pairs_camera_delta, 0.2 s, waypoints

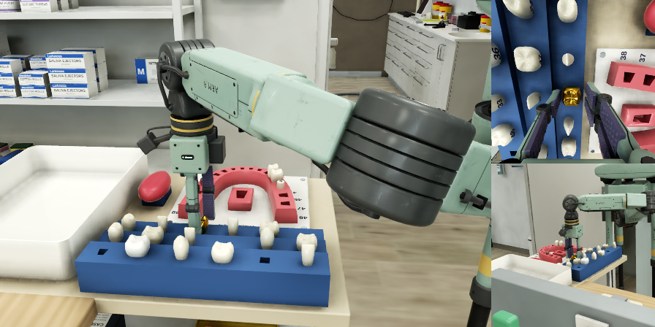R -77 86 729, 2 92 38, 10 -38 92, 40. Base. Camera 402, -1 -92 -38

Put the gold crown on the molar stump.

position x=+0 y=+2 z=+1 | base forward=+0 left=+0 turn_left=+0.0
